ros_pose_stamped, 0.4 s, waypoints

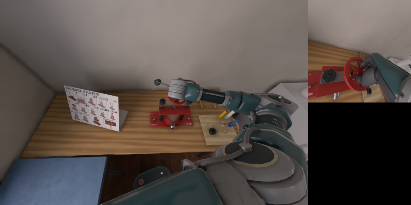R 447 -287 312, 2 -3 -100, 67 -75 4, 8, tips 15 33 124, 15 67 125, 6 45 63, -10 43 56, -22 42 51. Base. Camera 120 -29 839, 53 -18 -83, -33 -94 0
pose: {position: {x: 0.4465, y: -0.2869, z: 0.3119}, orientation: {x: 0.934, y: 0.356, z: 0.003, w: 0.018}}
gripper: {position: 0.0081}
thumb: {thumb_x: 0.0147, thumb_y: 0.0326, thumb_z: 0.1243}
index: {index_x: 0.0147, index_y: 0.0666, index_z: 0.1254}
middle: {middle_x: 0.0065, middle_y: 0.0448, middle_z: 0.0629}
ring: {ring_x: -0.0104, ring_y: 0.0432, ring_z: 0.0556}
little: {little_x: -0.0219, little_y: 0.0420, little_z: 0.0509}
base: {forward: 0.0000, left: 0.0000, turn_left: 0.000}

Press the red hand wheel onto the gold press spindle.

pose: {position: {x: 0.4469, y: -0.2866, z: 0.3025}, orientation: {x: 0.934, y: 0.356, z: 0.000, w: 0.016}}
gripper: {position: 0.0000}
thumb: {thumb_x: 0.0198, thumb_y: 0.0704, thumb_z: 0.1054}
index: {index_x: 0.0216, index_y: 0.0294, index_z: 0.1071}
middle: {middle_x: 0.0065, middle_y: 0.0449, middle_z: 0.0629}
ring: {ring_x: -0.0107, ring_y: 0.0428, ring_z: 0.0557}
little: {little_x: -0.0211, little_y: 0.0411, little_z: 0.0515}
base: {forward: -0.0001, left: -0.0006, turn_left: 0.000}
